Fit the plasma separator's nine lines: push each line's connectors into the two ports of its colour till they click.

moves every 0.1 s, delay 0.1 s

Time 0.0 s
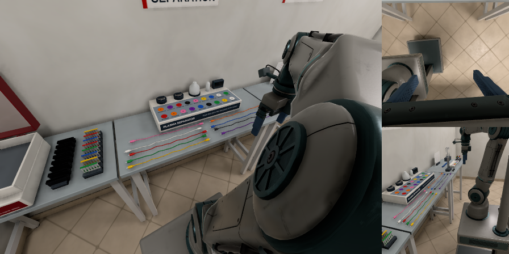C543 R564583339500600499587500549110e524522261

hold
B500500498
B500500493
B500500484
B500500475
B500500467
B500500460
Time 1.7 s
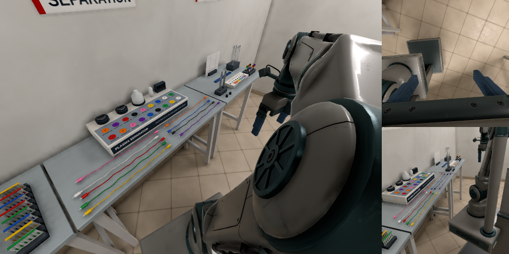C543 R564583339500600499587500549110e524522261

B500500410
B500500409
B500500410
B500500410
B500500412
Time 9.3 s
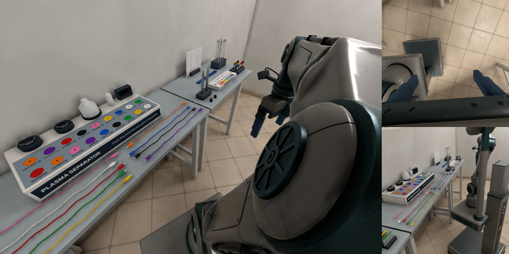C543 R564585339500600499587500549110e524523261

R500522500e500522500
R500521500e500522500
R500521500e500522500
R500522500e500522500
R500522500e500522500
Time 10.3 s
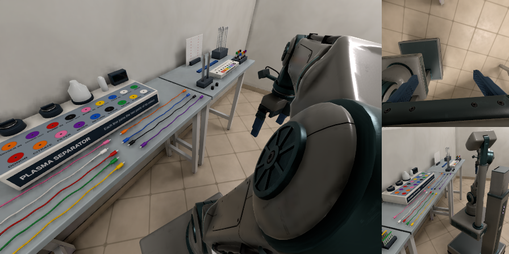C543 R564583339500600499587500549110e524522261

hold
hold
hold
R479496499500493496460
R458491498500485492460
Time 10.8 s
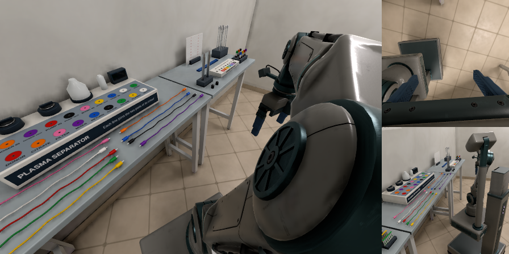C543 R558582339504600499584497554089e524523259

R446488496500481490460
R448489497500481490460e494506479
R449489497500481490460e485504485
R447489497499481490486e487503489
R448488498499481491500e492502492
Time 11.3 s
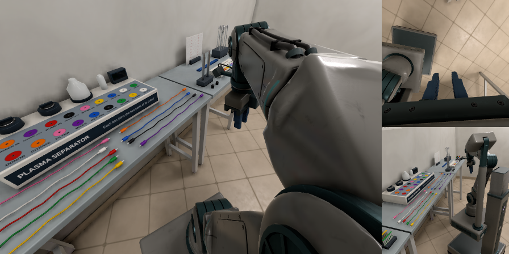C543 R532576338522597503560484579021e521525249

R448488498500481491500e497501496
R447488498500481491500e500500499
R448489498500481490500
R448489499499481490500
R447489498499481491500
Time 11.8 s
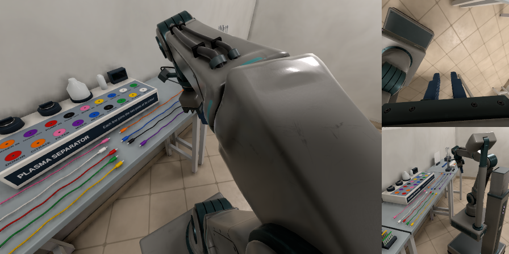C543 R505570337537592513526477594021e521525250

R446490499500480491500
R446492498500480490500
R444496498500480490500
R443499499499480490500
R443501499500480490500
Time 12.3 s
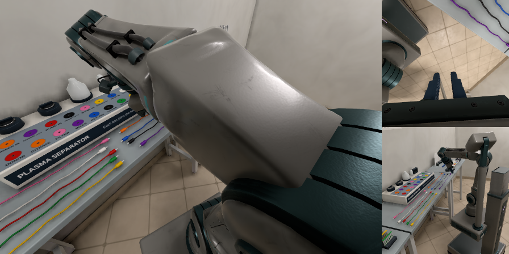C543 R480567337545585526492475597021e518522262

R443502499500480490500
R443503499500480490500
R442503499500480490500
R442503499500480489500
R442502499500479489500
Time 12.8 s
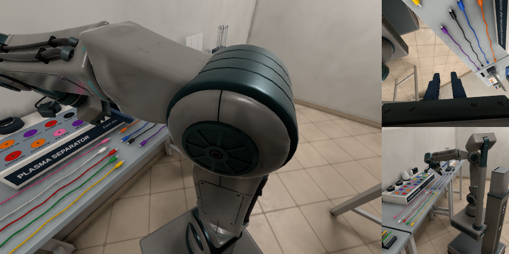C543 R447568336549575544451482585021e505521284

R441502500499479490500
R442503499500480490500
R443506500500480489500
R448508500500480490500
R468506500500487494500e474511506
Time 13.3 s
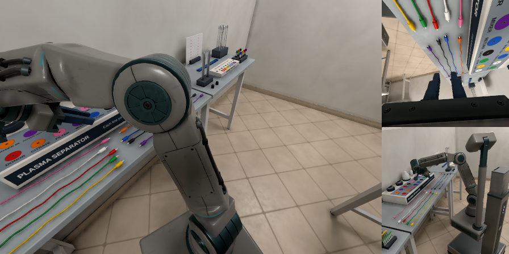C543 R419570336543568560422494563021e483529302

R489502499
hold
R501500501500500500500
R500504501
R499522501500497499500
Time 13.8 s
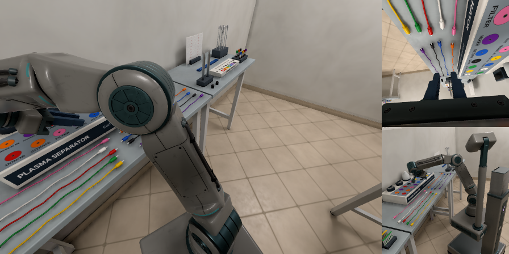C543 R418571336543567561421495562021e480530302

R497542501500495497500
R496552502500494497500
R496552502500494497500
R499548501500495497500
R499543500500495498500
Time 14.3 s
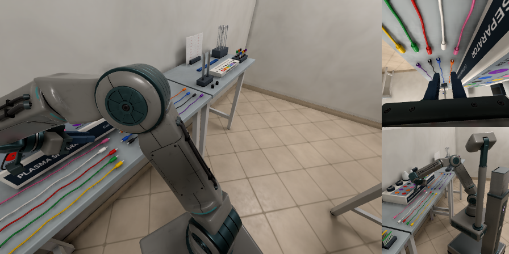C543 R416594337541564565416499554021e476532305

R500527499499497499500
R500510499
R500501500
hold
R501501501500499500506
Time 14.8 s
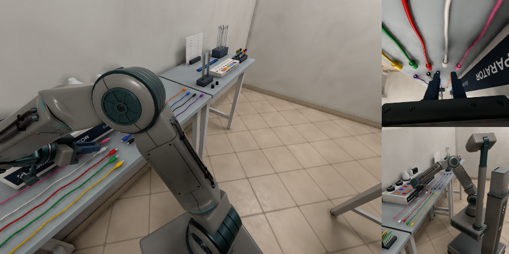C543 R416601337539564566414500551021e475533306

R501507503500494500500
R501515506501490500500
R502517507501491500500
R502515505
R501512503
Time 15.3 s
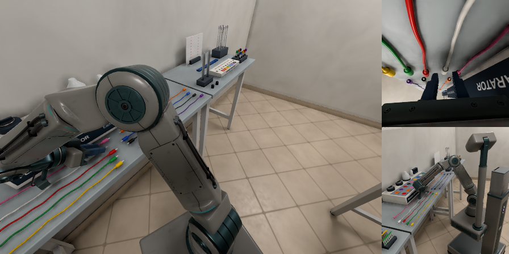C543 R417607339532564570409500542027e477532306

R500509501
R500505500
hold
R500503500
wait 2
R500502500
R500501500499500500473
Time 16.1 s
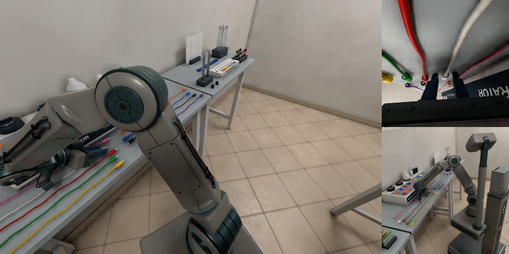C543 R416609340532563570409500542027e476533307

hold
hold
hold
R501498501499501502500
R505485504497506508500e517491498
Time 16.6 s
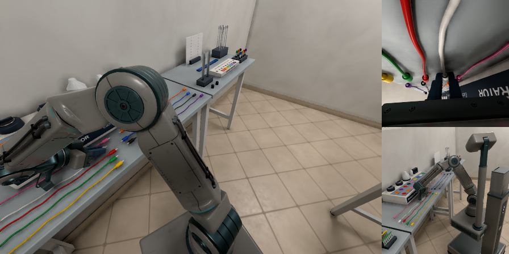C543 R417609339532564570409500542012e476533307

R513472509495511515500e533483492
R526472517493515520500
R537482524492516522500
R543490529492517522500
R544492531492517521500
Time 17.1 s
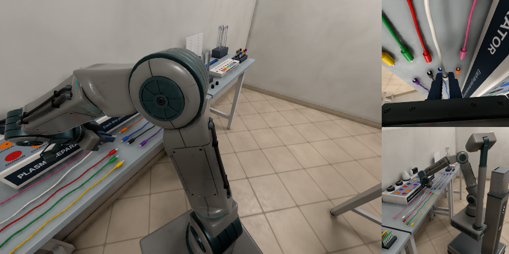C543 R431599349523581554426478564012e498523297

R543492532492516521500
R543491533492516521500
R541489534493517522500
R537487537492517523500
R532484540492518523500
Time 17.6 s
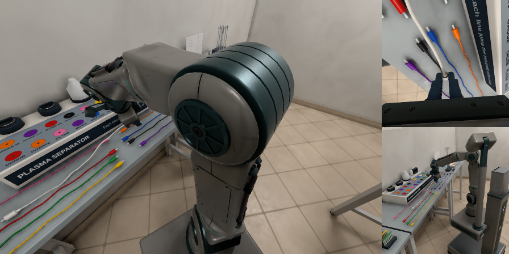C543 R454594368500593536463466587012e510520282

R525481543491518524500
R513477546491518524500
R501473548491518524500
R487472548492518523500
R477475547492517523500
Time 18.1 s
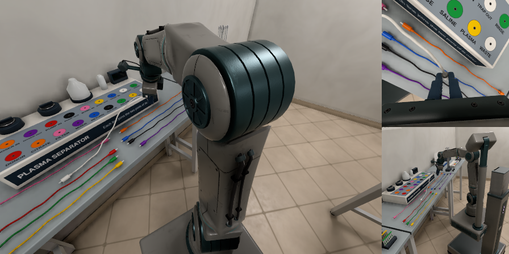C543 R456581391471592527507474596012e511521294

R466483542492517522500
R458491538492516522500
R453499532493514519500
R453503528495512516500
R454505524496509512500
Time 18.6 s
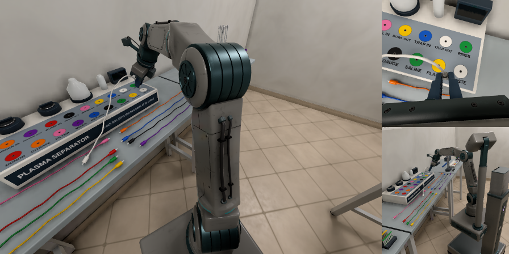C543 R437579407450583526535491593012e507527314

R456506520497507509500
R457507519498505507500
R461506517499504507500
R475504511499503504500
R490501504
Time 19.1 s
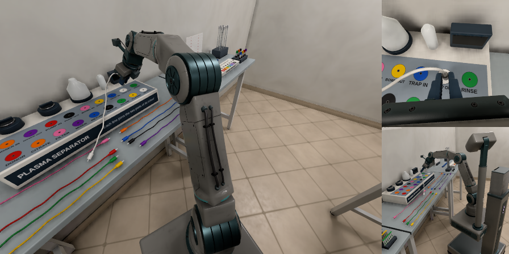C543 R417582417443577528543500590012e499534327

hold
hold
hold
hold
R501503499
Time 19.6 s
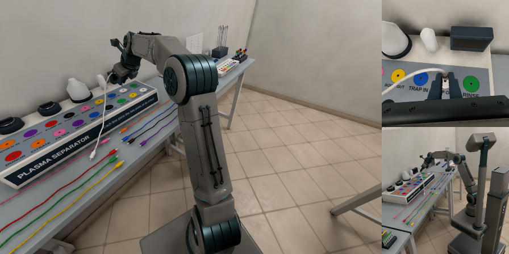C543 R417582417443577528544500590012e499535327

R501506498
R501508497500500501500
R500508498
R501507499
R500507500
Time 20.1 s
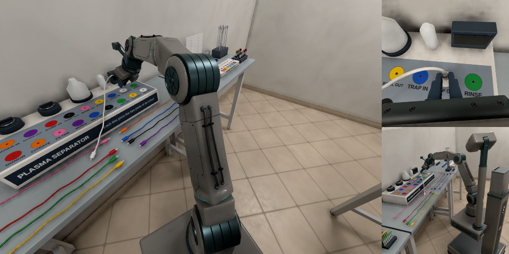C543 R417585416442577528544500590012e500534327

R500507499
R500507500
R501505501
hold
hold
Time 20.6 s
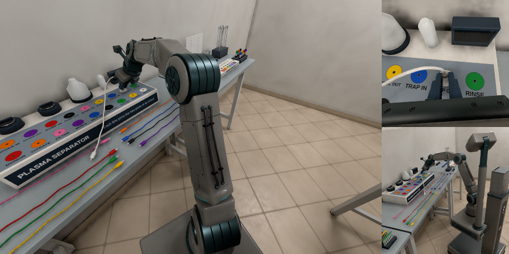C543 R417587416442576528544500590011e500534327

hold
R500506501
R499510501
R499513501
R499514501
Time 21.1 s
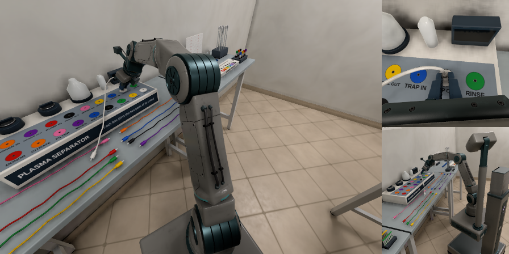C543 R417588416442576528544500590011e500534327

R499512501
R499510501
R500506501
R500501501
R501499501
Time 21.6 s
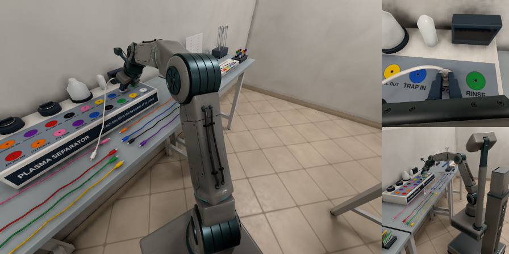C543 R417588416442576528544500590011e500534327

R500498501
hold
hold
R500500500
R501501500500500500510
hold
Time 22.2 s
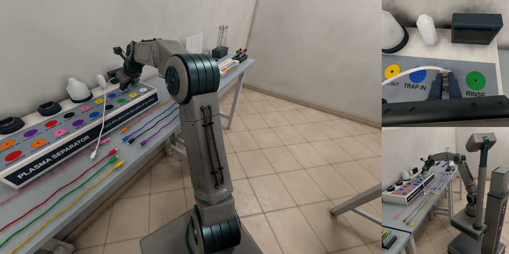C543 R417589416442577528544500590021e500534327

R500501501
hold
R503500498500500500503
R520497490498502500500
R539493481496505499500
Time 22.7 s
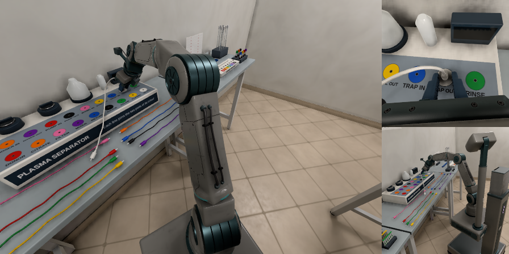C543 R418589415442577527544501590024e502533325

R551491476494507499500
R552492474493507498500
R551494472490510498500
R548495468487513497500
R532498458483517496500
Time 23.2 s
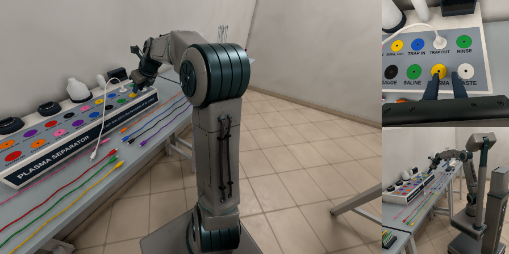C543 R443585402448582525557511582024e510524307

R513501449481520495500
R491503444480520495500
R478504444480519495500
R470505447481518495500
R467505447483518496500
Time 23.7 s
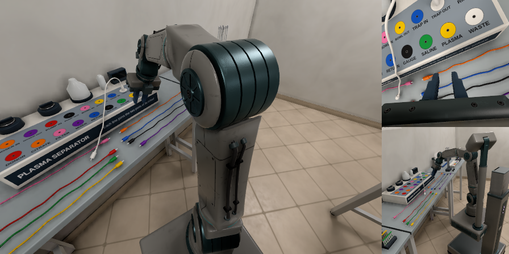C543 R443586377461591513581527552024e509521293

R465505449484517496500
R464505450484516496500
R464505451484516497500
R464504451484517497500
R465507452483517497500
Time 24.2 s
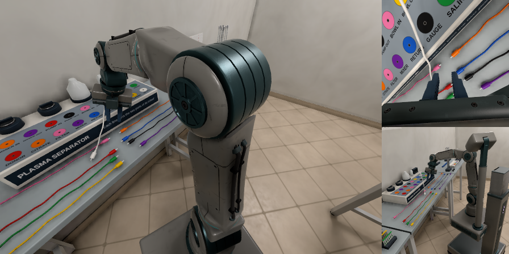C543 R423589349469595496594531513024e506521292

R468512457483517496500
R478523469485515497500
R488531482488513498500
R496525493493508499500
hold
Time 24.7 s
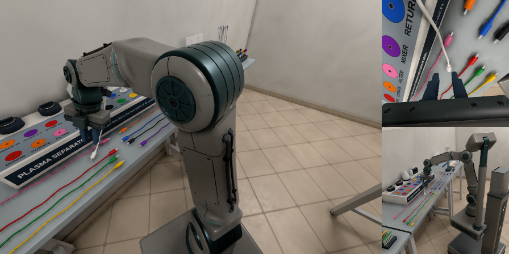C543 R414600335471594481595526484024e501523298

hold
hold
hold
hold
R498511498501498500500
R496521495501496499500
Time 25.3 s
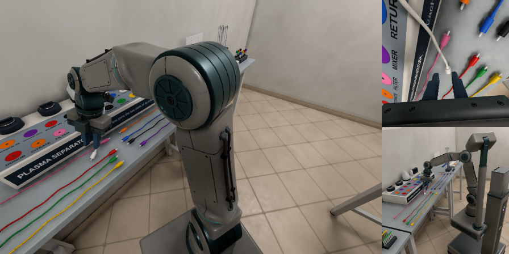C543 R413600335471594482595526484024e501523298

R495524494501497499500
R497519495
R499514497
R500510499
R500505500
